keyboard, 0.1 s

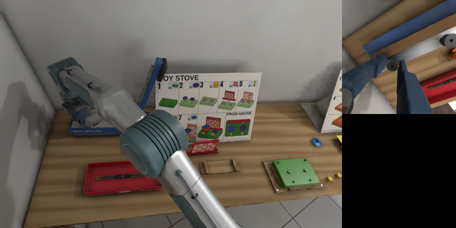R -273 666 466, -1 100 0, 79 1 -61, 31. Base. Camera 752, 7 78 63, 100 -9 0

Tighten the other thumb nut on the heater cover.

> f1 w3 q11
